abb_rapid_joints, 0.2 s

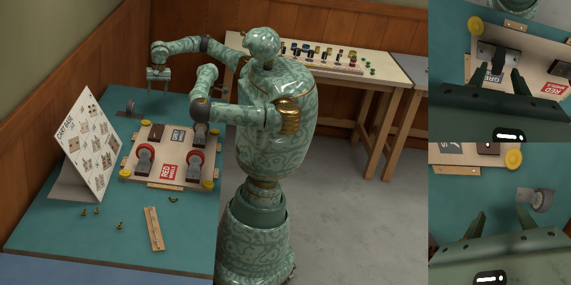R joints 106 68 -94 106 -123 112 -87, 468 -367 140, 0 1 -100, 100 -3 -1, 65. L joints 97 -11 -84 102 129 -119 136, 299 -123 139, 0 -1 -100, 29 96 -1, 52. Torso joints 286. Base. Camera 773 1622 1073, -26 -82 -50, -97 23 12
T_ROB_R: MoveAbsJ [106.4,68.1,-94.1,105.6,-122.7,111.6,-87.1], vmax, fine, tool0;
T_ROB_R: g_MoveTo 65.2;
T_ROB_L: MoveAbsJ [96.8,-10.6,-83.9,101.8,128.9,-118.7,135.6], vmax, fine, tool0;
T_ROB_L: g_MoveTo 51.7;
Set_torso [285.7];
Set_base [0.0,0.0,0.0];

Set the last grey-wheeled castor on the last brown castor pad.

T_ROB_R: MoveAbsJ [104.0,60.4,-94.2,90.1,-123.0,108.7,-85.5], vmax, fine, tool0;
T_ROB_L: MoveAbsJ [100.2,-4.8,-81.8,107.1,134.0,-119.7,136.1], vmax, fine, tool0;
Set_base [-0.1,-0.1,0.0];
